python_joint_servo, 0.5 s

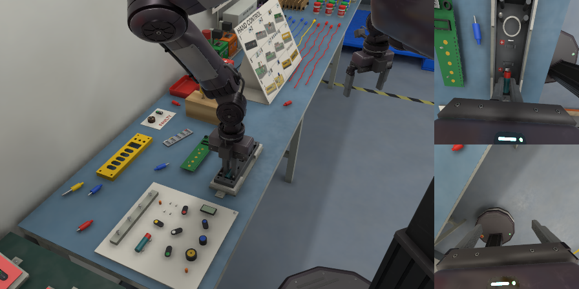R joints -9 0 -5 102 -6 -93 11, 403 -186 936, 0 0 -100, 0 -100 0, 110. L joints 50 52 -109 89 -37 -22 75, 319 283 814, 0 0 -100, -70 -71 0, 13. Torso joints 945. Base. Camera -353 550 1493, 74 -25 -63, -33 -94 -1
right.servo_j([-0.158, 0.007, -0.084, 1.782, -0.112, -1.624, 0.196])
right.gripper.move(0.110)
left.servo_j([0.870, 0.910, -1.909, 1.548, -0.640, -0.392, 1.312])
left.gripper.move(0.013)
torso.move(0.945)
base.move(0.000, 0.000, 0.000)

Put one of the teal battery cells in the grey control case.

right.servo_j([-0.149, 0.007, -0.087, 1.774, -0.111, -1.627, 0.198])
left.servo_j([0.842, 0.868, -1.910, 1.474, -0.612, -0.369, 1.294])
left.gripper.move(0.000)
